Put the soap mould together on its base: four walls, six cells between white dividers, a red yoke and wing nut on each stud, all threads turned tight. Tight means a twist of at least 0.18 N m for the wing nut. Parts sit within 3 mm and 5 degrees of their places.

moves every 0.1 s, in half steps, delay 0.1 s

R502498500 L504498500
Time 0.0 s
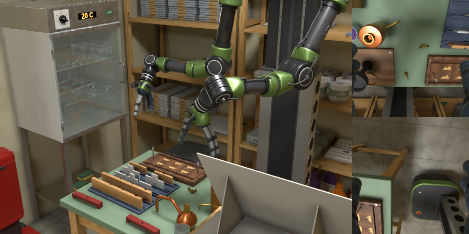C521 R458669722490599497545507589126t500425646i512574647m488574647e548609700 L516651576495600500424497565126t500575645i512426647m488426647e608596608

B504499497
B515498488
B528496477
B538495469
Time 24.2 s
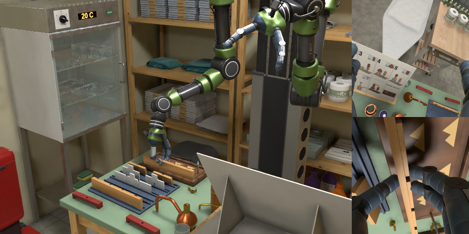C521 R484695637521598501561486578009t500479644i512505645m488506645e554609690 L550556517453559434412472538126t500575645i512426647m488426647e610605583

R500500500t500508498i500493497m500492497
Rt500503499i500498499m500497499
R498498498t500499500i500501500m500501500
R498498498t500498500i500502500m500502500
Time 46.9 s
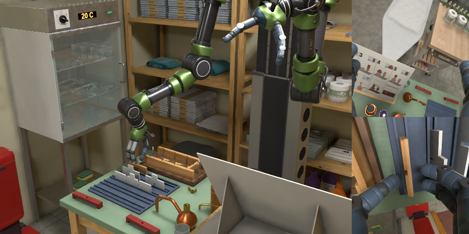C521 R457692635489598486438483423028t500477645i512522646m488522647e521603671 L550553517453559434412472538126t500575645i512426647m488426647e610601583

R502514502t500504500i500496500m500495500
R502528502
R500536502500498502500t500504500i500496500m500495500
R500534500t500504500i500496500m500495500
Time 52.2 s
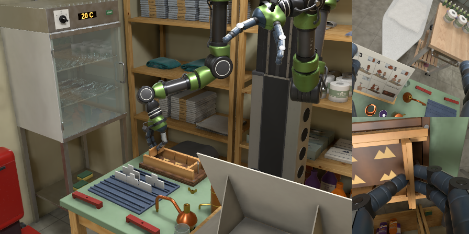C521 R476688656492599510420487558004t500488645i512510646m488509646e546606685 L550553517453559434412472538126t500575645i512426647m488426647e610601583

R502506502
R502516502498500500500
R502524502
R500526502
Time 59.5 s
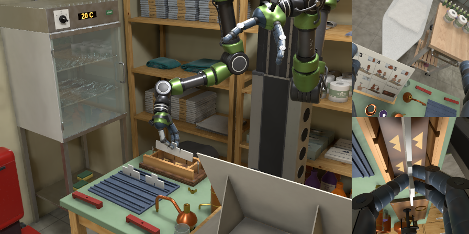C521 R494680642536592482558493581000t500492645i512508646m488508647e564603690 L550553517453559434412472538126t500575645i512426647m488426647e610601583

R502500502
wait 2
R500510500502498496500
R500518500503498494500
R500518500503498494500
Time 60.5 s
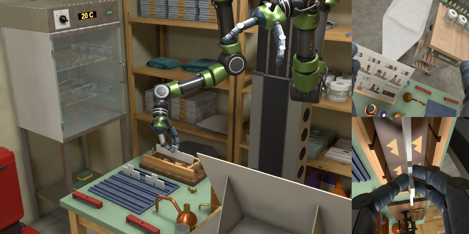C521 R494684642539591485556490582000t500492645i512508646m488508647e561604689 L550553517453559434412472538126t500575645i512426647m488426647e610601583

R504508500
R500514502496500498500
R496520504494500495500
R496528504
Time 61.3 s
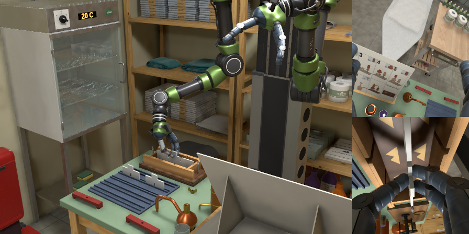C521 R494691642541590482556490582000t500492645i512508646m488508647e557604688 L550553517453559434412472538126t500575645i512426647m488426647e610601583

hold
hold
hold
Rt500507497i500494498m500493497
R500498502t500501500i500499500m500499500
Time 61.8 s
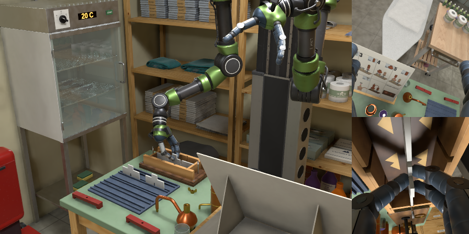C521 R494694642541590483556490582001t500491646i512509647m488509647e556604688 L550553517453559434412472538126t500575645i512426647m488426647e610601583

Rt500498500i500502500m500502500
R502494502t500497500i500503500m500503500
R502486500t500497499i500504499m500504499
R500476500t500492500i500507500m500507500
R494456497500500502500t500490500i500509500m500510500
R485440493501500512500
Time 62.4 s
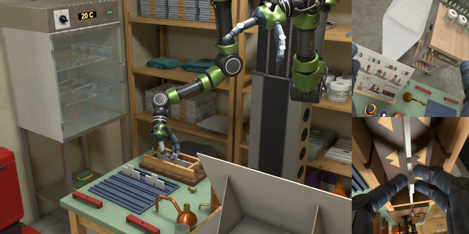C521 R494692642541590483556490582010t500487645i512513646m488513647e557604688 L550553517453559434412472538126t500575645i512426647m488426647e610601583

R456444478500502542500t500495500i500505500
R423460461499504576500
R396480448495506600500
R381494445490508602500
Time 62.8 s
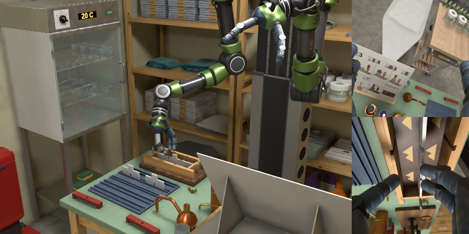C521 R487683639522596483558502582026t500478645i512521647m488521647e562603691 L550553517453559434412472538126t500575645i512426647m488426647e610601583

R370500450493510570500
R364502453501512528500
R381504459517510488500
R409508467534508461500
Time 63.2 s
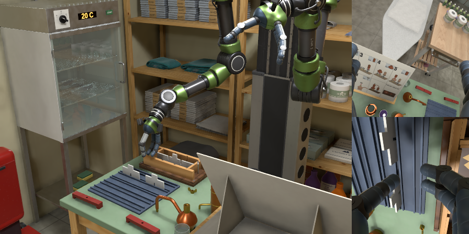C521 R465683629478595480555529579026t500478645i512521647m488521647e558604692 L551553518453559434412472538126t500575645i512426647m488426647e610601583

R434512480541508454500
R455516490538508463500
R474518496526504476500
R490512499
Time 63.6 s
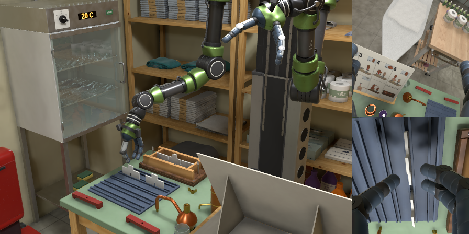C521 R452686625500600500561500579026t500478645i512521647m488521647e535605680 L550553517453559434412473538126t500575645i512426647m488426647e610601583

hold
hold
R500500502
hold
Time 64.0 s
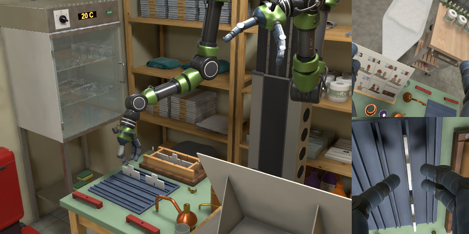C521 R451687625505600506562492578026t500478645i512521647m488521647e530605677 L550553518453559434412472539126t500575645i512426647m488426647e610601583

hold
hold
R502512500500502500500t500502500i500498500m500498500
R502526500t500505500i500495500m500494500
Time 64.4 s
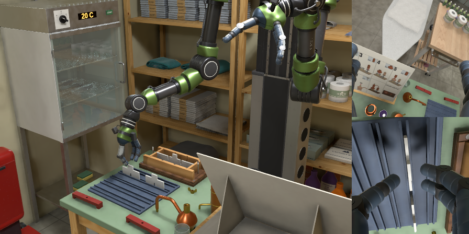C521 R450688625505600506562492578026t500478645i512521647m488521647e530605677 L550553517453559434412472538126t500575645i512426647m488426647e610601583

R502536500
R500534500t500505500i500495500m500494500
R502522502t500505500i500495500m500494500
R502510502t500505500i500495500m500494500
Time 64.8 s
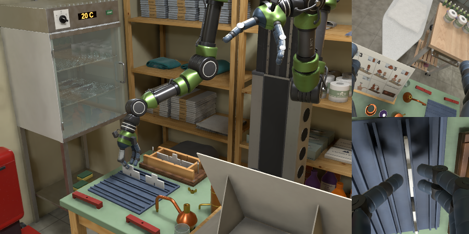C521 R450693625505600506562492578016t500483645i512516647m488516647e528604676 L550553517453559434412472538126t500575645i512426647m488426647e610601583

Rt500505500i500495500m500494500
Rt500505500i500495500m500494500
Rt500505500i500495500m500494500
Rt500501500i500495500m500498499
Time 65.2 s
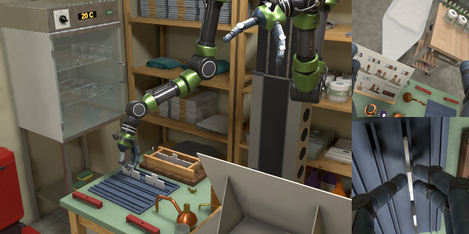C521 R450694625505600506562492578005t500489646i512511647m488509647e528604675 L550553517453559434412472538126t500575645i512426647m488426647e610601583

R500500500502500500500i500495500m500499499
Rt500506497i500496498m500494497
Rt500513494i500493496m500490496
Rt500517492i500490495m500487495
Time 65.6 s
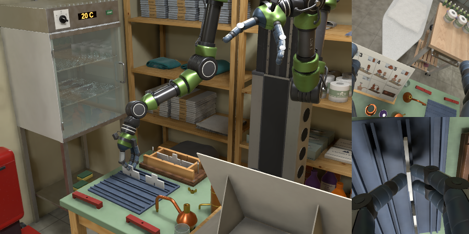C521 R450694625505600507562492578002t500489646i512508647m488508647e528604675 L550553517453559434412472538126t500575645i512426647m488426647e610601583

R502492502i500490495
R502482502t500515493
R508460503498494504500m500487494
R520430504493484507500
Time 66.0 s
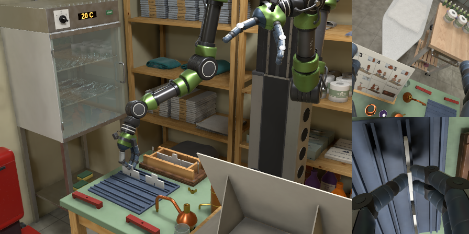C521 R450693625505600507562492578000t500491645i512508646m488507647e528604675 L550553517453559434412472538126t500575645i512426647m488426647e610601583

R545414508486466519500
R575416515477442534500
R603430520474420542500
R621444521480406542500
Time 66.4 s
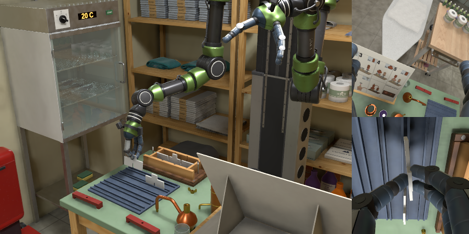C521 R456681625495600500548503588000t500491645i512508646m488507647e541606683 L550553517453559434412472538126t500575645i512426647m488426647e610601583

R627456520491398535500
R629468520504392524500
R627478520517392510500
R621486521533394493500
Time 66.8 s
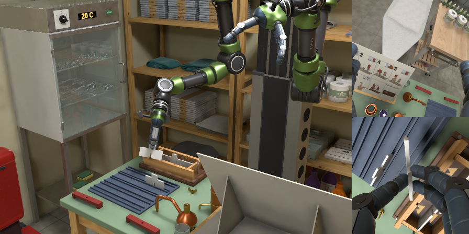C521 R477673629478596485491514599000t500491645i512508646m488507647e562603694 L551552518453559434412472538126t500575645i512426647m488426647e610601583

R608500524544402482500
R594518529551408473500
R572532529547426474500
R546540524534450481500
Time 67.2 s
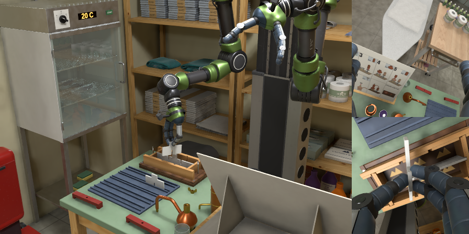C521 R496672633490599497437497578000t500491645i512508646m488507647e561603696 L550553517453559434412472538126t500575645i512426647m488426647e610601583

R527534515519472490500
hold
R506508505
hold
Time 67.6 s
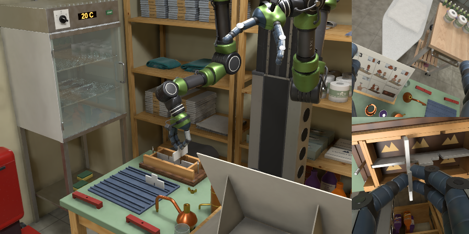C521 R502678636497599510421492560000t500491645i512508646m488507647e555604694 L550553517453559434412472538126t500575645i512426647m488426647e610601583

hold
hold
R502508500500496500500
R502516500502494500500
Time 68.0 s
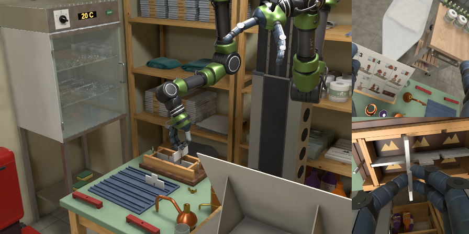C521 R502678636498599511420492560000t500491645i512508646m488507647e555604694 L550553517453559434412472538126t500575645i512426647m488426647e610601583

R502518500
R500512500i500489495
R498506498
R498504496
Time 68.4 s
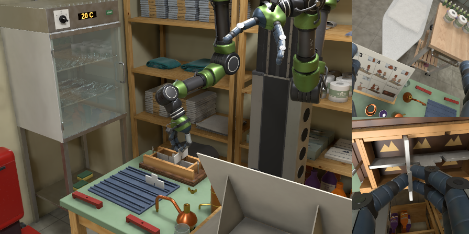C521 R502681636497599512419491558000t500491645i512508646m488507647e554604694 L550553517453559434412472538126t500575645i512426647m488426647e610601583

R498506498
R500510500
R504512504493500505500
R507514509489500509500
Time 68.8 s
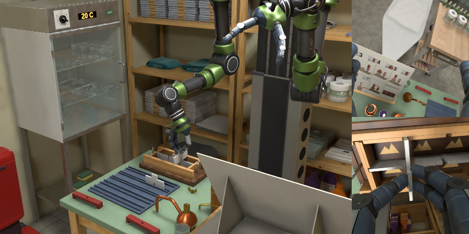C521 R502683635497599511419491558000t500491645i512508646m488507647e553605693 L550553517453559434412472538126t500575645i512426647m488426647e610601583

R509516511489500507500
R505516507
R502520504
R500526502
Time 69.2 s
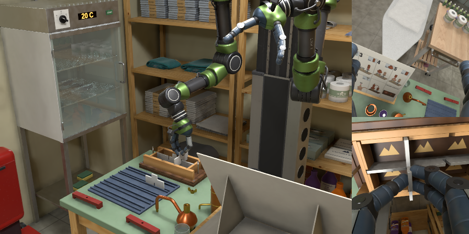C521 R503685636494600506419491558000t500491645i512508646m488507647e556604695 L550553518453559434412472538126t500575645i512426647m488426647e610601583

R500530502
R500528502
R502518502
hold
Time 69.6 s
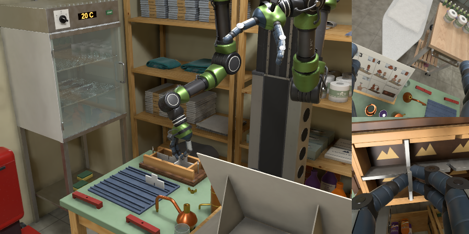C521 R502690636494600506419491558000t500491645i512508646m488507647e555604694 L550553517453559434412472538126t500575645i512426647m488426647e610601583

hold
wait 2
Rt500510496i500491496m500490496
Rt500504499i500497499m500497499
R502498502t500499500i500501500m500501500
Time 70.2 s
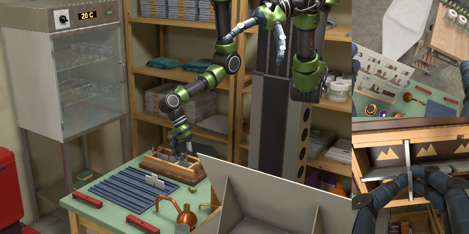C521 R503691636494600506419491558000t500491645i512508646m488507647e555604694 L550553517453559434412472538126t500575645i512426647m488426647e610601583

R502496502t500498500i500502500m500502500
R502488502t500497500i500503500m500503500
R500476500t500496500i500504500m500504500
R498454498498496502500t500489500i500510500m500512499
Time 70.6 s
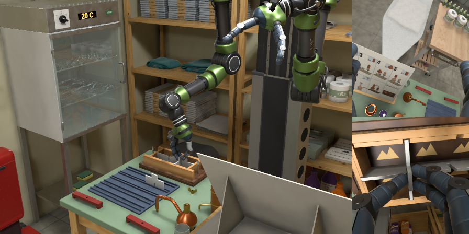C521 R503690637494600506419491558005t500488645i512510647m488510647e555604694 L550553517453559434412472538126t500575645i512426647m488426647e610601583

R495436493496488504500t500491500
R482434480483466514500i500507500
R467442465470440525500m500503500
R457464450465420535500t500499500
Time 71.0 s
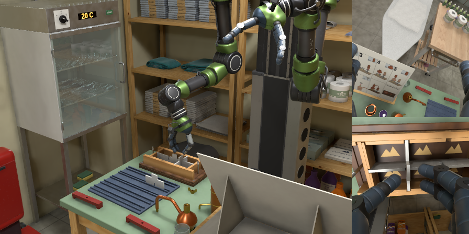C521 R501681635490600502415491552024t500479645i512519647m488520646e557604696 L550553517453559434412472538126t500575645i512426647m488426647e610601583

R449482439470408537500
R442498430489402535500
R437508426505398531500
R435514424522398524500
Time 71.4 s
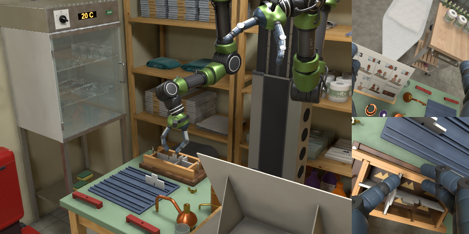C521 R493677625476594476403477507026t500478645i512521647m488521647e554604694 L550553518453559434412472538126t500575645i512426647m488426647e610601583

R437518424533400515500
R439528426540404506500
R444536432539412496500
R460538450529436493500
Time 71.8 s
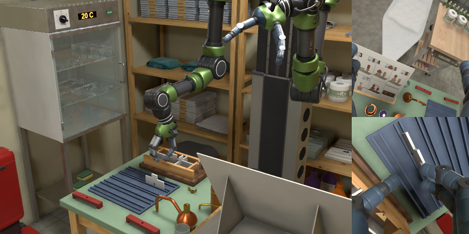C521 R481681611480595478420471448026t500478645i512521647m488521647e536605677 L550553517453559434412472538126t500575645i512426647m488426647e610601583

R479536472517462494500
R493524489508482497500
hold
hold
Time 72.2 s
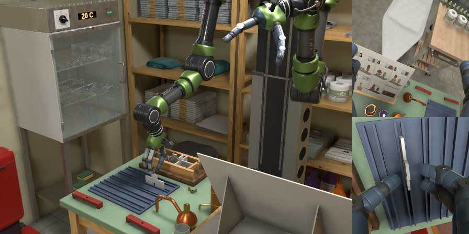C521 R476687605489598486438483423026t500478645i512521647m488521647e524601662 L550553517453559435412472538126t500575645i512426647m488426647e610601583

hold
hold
hold
hold
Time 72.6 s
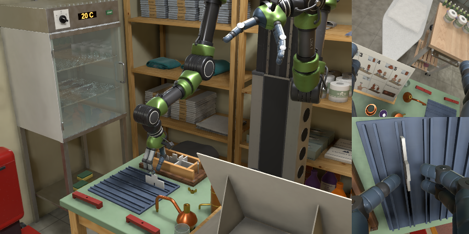C521 R476687605489599487439483423026t500478645i512521647m488521647e524601662 L550553518453559434412472538126t500575645i512426647m488426647e610601583

R500514502t500504500i500495500m500496500
R502526502t500505500m500495500
R502536502t500505500i500495500m500495500
R502534502t500505500i500494500m500495500
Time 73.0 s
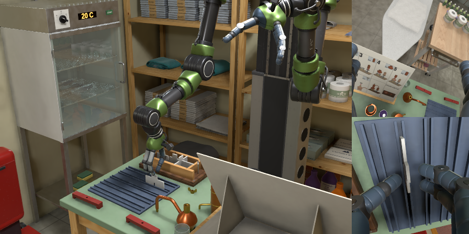C521 R476689605489599487439483423020t500481645i512518647m488518647e523601661 L550553517453559434412472538126t500575645i512426647m488426647e610601583

R502522502t500505500i500495500m500495500
Rt500505500i500494500m500495500
Rt500505500i500494500m500495500
Rt500505500i500494500m500495500
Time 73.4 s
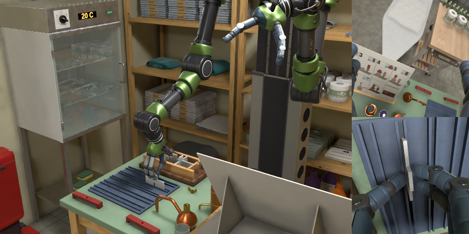C521 R476694605489599487439483423009t500487645i512512647m488513647e522600659 L550553517453559434412472538126t500575645i512426647m488426647e610601583

Rt500505500i500494500m500495500
Rt500500499i500499499m500495500
R500500502t500504498i500496498m500497499
Rt500510495i500492496m500494497
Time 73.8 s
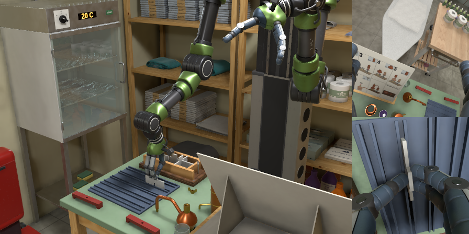C521 R476694605489599487439483423002t500489646i512508648m488509647e522600659 L550553517453559434412472538126t500575645i512426647m488426647e610601583

Rt500516493i500488495m500491495
Rm500490495
R502494502i500488494
R502484502i500487494m500489495
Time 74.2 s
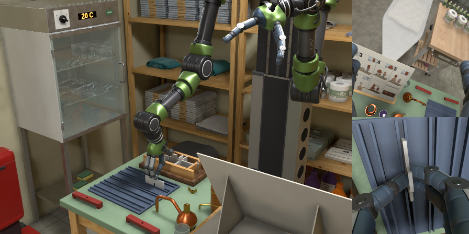C521 R476694605489599487439483423000t500491645i512508647m488508646e522600659 L550553517453559434412472538126t500575645i512426647m488426647e610601583

R501462506498496502500
R505432515496486504500
R511414535491464511500
R520414562488436521500
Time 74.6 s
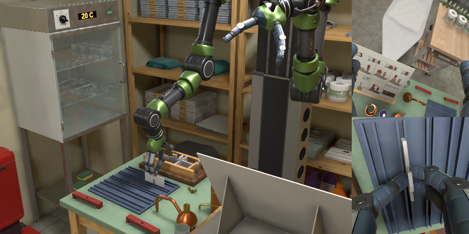C521 R476689605489598485441482421000t500491645i512507647m488508646e524602663 L550553517453559434412472538126t500575645i512426647m488426647e610601583

R528424583491414529500
R533434596501402530500
R535442600512398527500
R533452600520396524500
